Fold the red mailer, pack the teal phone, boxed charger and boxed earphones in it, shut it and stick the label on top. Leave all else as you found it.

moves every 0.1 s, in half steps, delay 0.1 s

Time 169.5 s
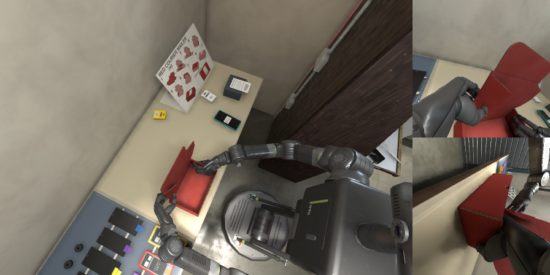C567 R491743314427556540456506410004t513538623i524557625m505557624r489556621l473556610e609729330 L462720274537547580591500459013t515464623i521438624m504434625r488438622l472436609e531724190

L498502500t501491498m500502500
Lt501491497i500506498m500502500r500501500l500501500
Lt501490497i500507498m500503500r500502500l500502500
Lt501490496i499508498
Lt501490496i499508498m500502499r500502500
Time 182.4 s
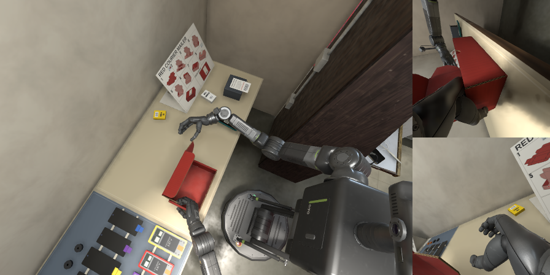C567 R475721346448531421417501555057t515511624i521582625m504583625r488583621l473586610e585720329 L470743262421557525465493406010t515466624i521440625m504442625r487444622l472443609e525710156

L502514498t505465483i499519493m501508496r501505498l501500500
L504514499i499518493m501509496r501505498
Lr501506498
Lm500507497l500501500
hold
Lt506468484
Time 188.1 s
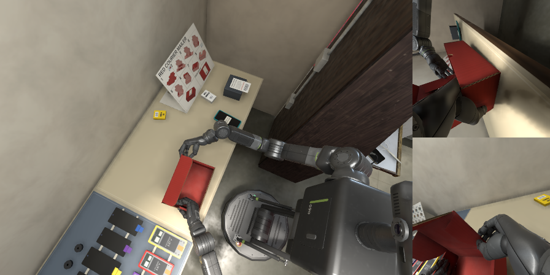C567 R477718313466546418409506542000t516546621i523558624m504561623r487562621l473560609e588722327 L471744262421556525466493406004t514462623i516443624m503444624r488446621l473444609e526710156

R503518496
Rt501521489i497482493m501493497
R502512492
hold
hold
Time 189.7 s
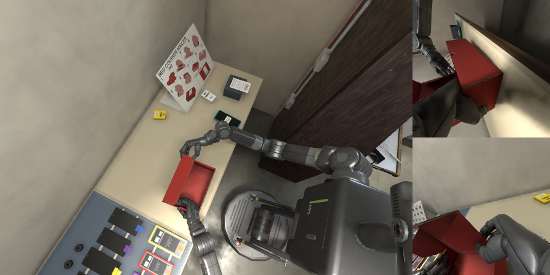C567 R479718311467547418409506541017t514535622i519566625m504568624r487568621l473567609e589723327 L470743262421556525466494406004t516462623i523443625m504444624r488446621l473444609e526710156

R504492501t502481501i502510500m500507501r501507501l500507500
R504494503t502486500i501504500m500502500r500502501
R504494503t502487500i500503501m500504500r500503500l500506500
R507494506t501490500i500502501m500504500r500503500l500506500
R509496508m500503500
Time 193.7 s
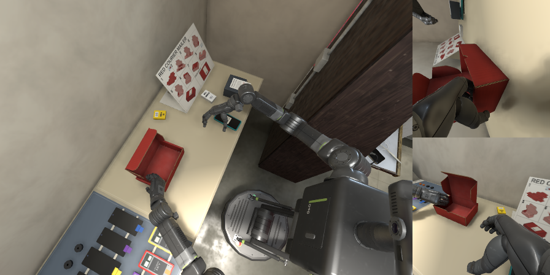C567 R511711353486585449404500527083t515497624i521595625m504596625r488596622l473595607e608707355 L433739287430568523464494407026t515474624i521433625m504432625r488432622l472430609e504692194

L551424470495498487500
L549418471498498491500t500502500i500498500m500498500r500498500l500499500
L545430471500496490500t500505500i500495500m500495500r500496500l500495500
L540450467501492486500t500502500i500498500m500498500r500498500l500498500
L538464465505482477500t500506500i500494500m500494500r500494500l500494500
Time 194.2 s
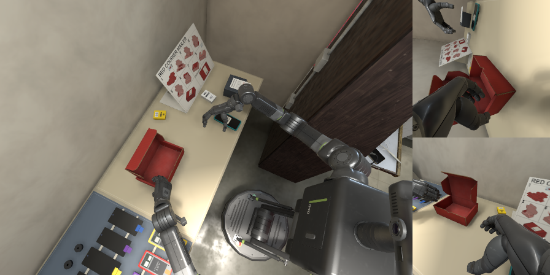C567 R511710353486585449404500527083t515497624i521595625m504596625r488596622l473595607e608707355 L447722279439577518466495406037t515479624i521427625m504427625r487427622l472424609e501683179

L534468462509472467500t500502500i500498500m500498500r500498500l500498500
L533470458515460456500t500507500i500493500m500493500r500493500l500493500
L530472455519452447500t500502500i500499500m500499500r500499500l500499500
L528476453523442439500t500507500i500494500m500494500r500494500l500495500
L524478452524436435500t500502500i500499500m500499500r500499500l500499500
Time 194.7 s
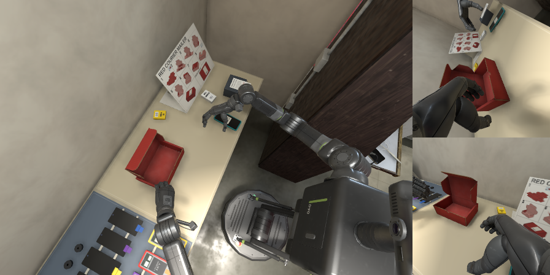C567 R511710353486585449404500527083t515497624i521595625m504596625r488596622l473595607e608707355 L455716270463592513495512401048t515485624i521421625m504421626r487421622l472419609e503682169

L522480452527432432500t500507500i500493500m500493500r500493500l500493500e515498450
L522482452527430430500t501502500i500498500m500498500r500498500l500498500
L520486453527432432500t501507500i500494500m500493500r500493500l500494499
L520486455526436436500t500502500i500498500m500498500r500498500l500499499
L517490457522442443500t500507500i500493500m500493500r500493499l501496499
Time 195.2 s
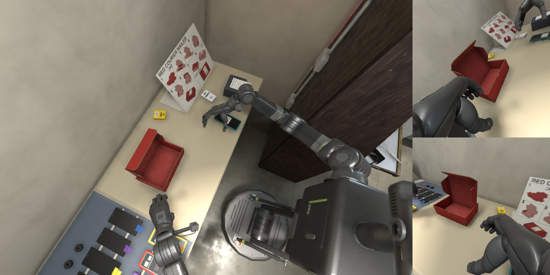C567 R511710353486585449404500527083t515497624i521595625m504596625r488596622l473595607e608707355 L462712259508596525556517419063t515492625i521415626m504414626r487414622l472411609e508683157

L516490461518448451500t500502500i500498500m500498500r500498499l500499500
L515492468514460460500t500507500i500493500m500493500r500493500l500493498
L513494476512470470500t500507500i500493500m500493500r500493500l500494497
L509496486508484483500
hold
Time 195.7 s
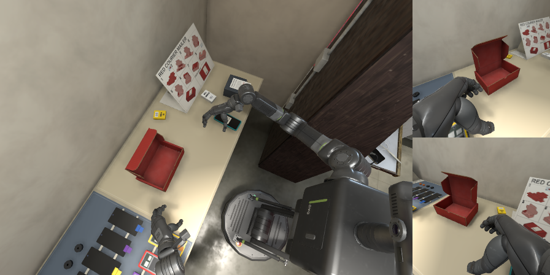C567 R511710353486585449404500527083t515497624i521595625m504596625r488596622l473595607e608707355 L466710252527585544584501446080t515501625i521405626m504405626r487405622l473406607e512683149

L502498498500500498500
hold
hold
hold
L502496498
R504496499 L503496496
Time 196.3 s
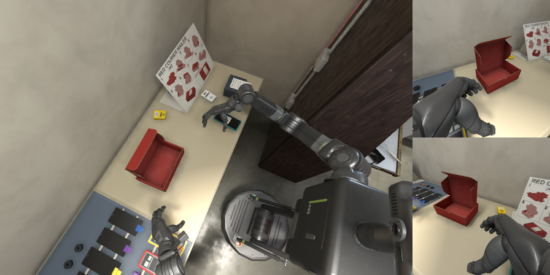C567 R511710353486585449404500527083t515497624i521595625m504596625r488596622l473595607e608707355 L466710251528585545585500447083t515502625i521404626m504404626r487403621l473407608e512683149

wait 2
R502498498
L502498498
hold
B503501500
B511502500
B523504499
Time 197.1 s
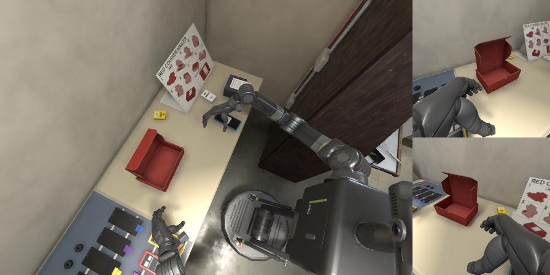C567 R511710353486585449404500527083t515497624i521595625m504596625r488596622l473595607e608707355 L466710251528585545585500447083t515502625i521404626m504404626r487403621l473407608e512683149

B535506499
B545509499
B552510499
B556511498
B556511498
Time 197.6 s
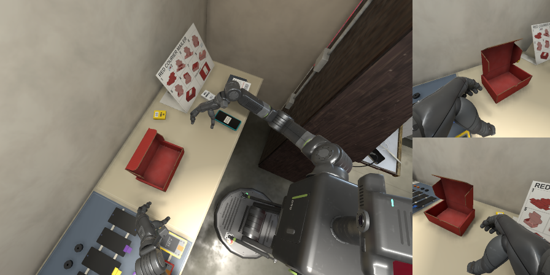C567 R490710358485585449404500528083t515497624i521595625m504596625r488596622l473595607e584707361 L445710257529585545584500446083t515502625i521404626m504404626r487403621l473407608e487683155

B555510498
B549509499
B541508499
B531506499
B520504499
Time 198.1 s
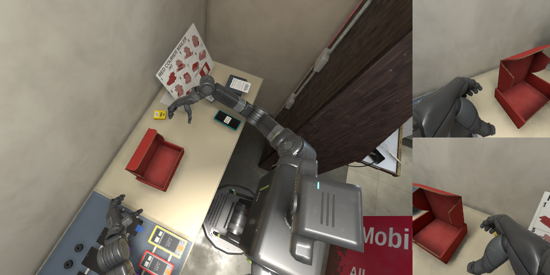C567 R464711365485585449404500528083t515497624i521595625m504596625r488596622l473595607e562707367 L419710264529585545584500446083t515502625i521404626m504404626r487403621l473407608e463683160

R509496498
hold
hold
hold
hold
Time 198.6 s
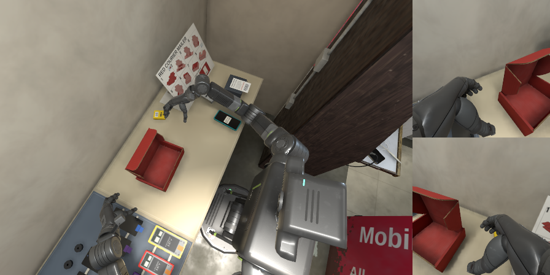C567 R463710365485585449404500528083t515497624i521595625m504596625r488596622l473595607e560707367 L417710264529585545584500446083t515502625i521404626m504404626r487403621l473407608e461683161

hold
hold
hold
hold
hold
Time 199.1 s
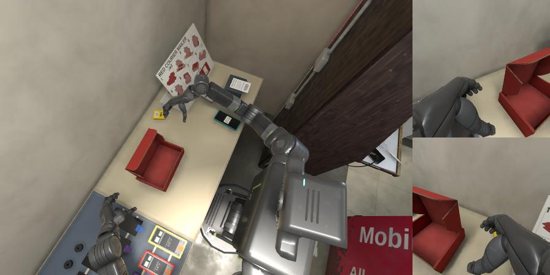C567 R462710365485585449404500528083t515497624i521595625m504596625r488596622l473595607e559707367 L416710264529585545584500446083t515502625i521404626m504404626r487403621l473407608e461683161

hold
R523506505505488503500t500499500i500502500m500502500r500502500l499503499
R549512510511476504500
R580520519517462506500
R600524521521452508500t500499500i500501500m500501500r500501500l500501499
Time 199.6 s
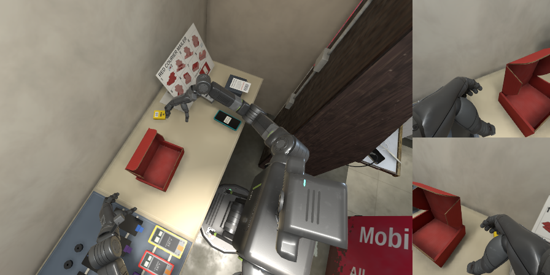C567 R466712366487586451402498521086t515496624i521597625m504597625r488597622l472597606e563707368 L416710264529585545584500446083t515502625i521404626m504404626r487403621l473407608e461683161

R615530526524440511500t500496500i500504500m500504500r500504500l500503498
R625534526528432512500
R633536530530428510500
R639538529532426511500l500501500
R639538529532426511500e578482496
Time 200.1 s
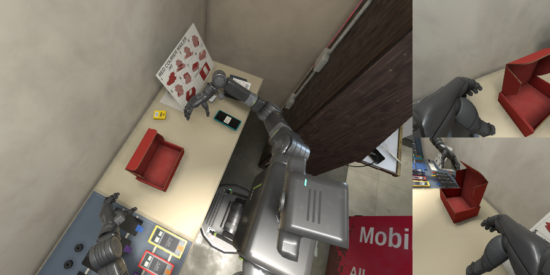C567 R497721374501595470406490466094t515492624i521601625m504601625r488601622l472601604e586703371 L416710264529585545584500446083t515502625i521404626m504404626r487403621l473407608e461683161

R635538526530426510500
R626534524527432510500
R614532522525442509500
R596526520521452506500e565470493
R574522516516464503500e554468497
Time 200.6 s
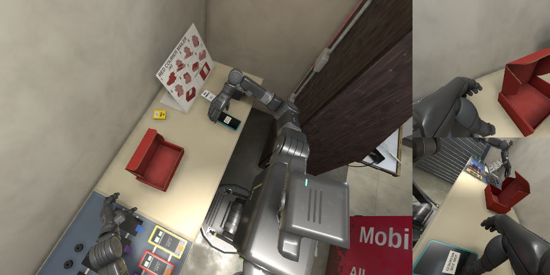C567 R526729381501600494439496421094t515492624i521601625m504601625r488602622l472601604e603699368 L416710264529585545584500446083t515502625i521404626m504404626r487403621l473407608e461683161

R543510509510478502500
R518504502
hold
hold
hold
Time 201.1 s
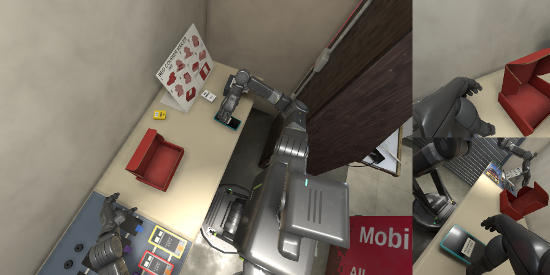C567 R534732383499600500450500414094t515492624i521601625m504601625r488602622l472601604e607696367 L416710264529585545584500446083t515502625i521404626m504404626r487403621l473407608e461683161

hold
hold
R498500500
hold
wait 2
R498518498500502500500
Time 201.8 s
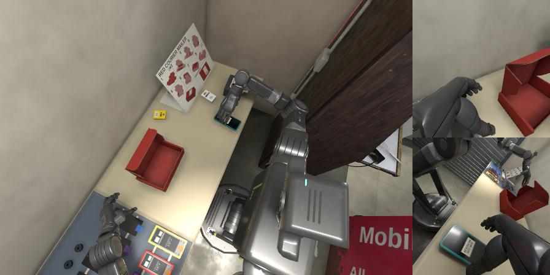C567 R534732383500600500450500414094t515492624i521601625m504601625r488602622l472601604e607696368 L416710264529585545584500446083t515502625i521404626m504404626r487403621l473407608e461683161

R500540498500504500500t500503501i500499500r500498500l500498501
R500560498500506500500t500502500i500498500m500498500
R500564500500506500500t500502500
R500556500
R500544498t500503500i500497500m500497500r500498500
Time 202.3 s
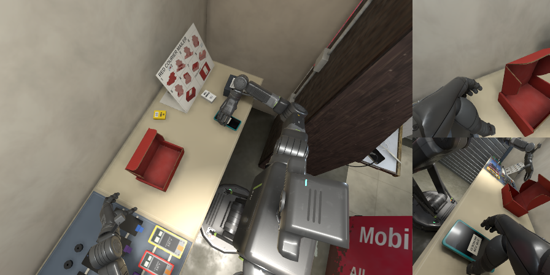C567 R534744383500600500446500416090t515495624i521599625m504599625r488600622l472599605e607701364 L416710264529585545584500446083t515502625i521404626m504404626r487403621l473407608e461683161

R500524498i500499500m500499500r500495500l500496502
R500510498t500510501i500495501m500497500
Rt500502500i500499500m500499500l500499501
Rt500508501i500495500m500497500l500499500
Rt500500499i500500499r500498500l500498501
